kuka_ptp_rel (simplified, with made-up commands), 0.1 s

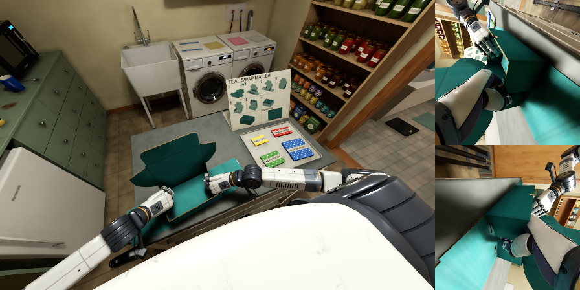R joints 6 54 -54 118 47 -19 -77, 389 -107 33, 73 19 -66, -27 96 -2, 0, tips 16 41 123, 21 54 125, 6 51 125, -12 48 121, -28 50 109. L joints 16 54 -66 125 7 -33 -18, 388 103 49, 64 2 -77, -3 100 0, 0, tips 15 -43 124, 21 -55 126, 3 -53 125, -12 -51 120, -28 -51 109. Torso joints 819. Base. Head -23 53. Camera 117 -29 682, 56 -23 -80, -39 -92 0

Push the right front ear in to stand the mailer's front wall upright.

R: PTP_REL {A1 0.42, A2 -0.13, A3 -0.31, A4 -0.27, A5 0.36, A6 -0.05, A7 -0.15}
L: PTP_REL {A1 0.02, A2 -0.09, A3 -0.03, A4 -0.25, A5 0.02, A6 0.16, A7 -0.04}
L: GRIP(0.5)
L: SET_thumb({thumb_x -1.1, thumb_y 14.1, thumb_z 7.6})
L: SET_index({index_x 1.0, index_y -11.9, index_z 7.0})
L: SET_middle({middle_x -0.6, middle_y -3.4, middle_z 1.9})
L: SET_ring({ring_x -0.4, ring_y -1.2, ring_z 1.0})
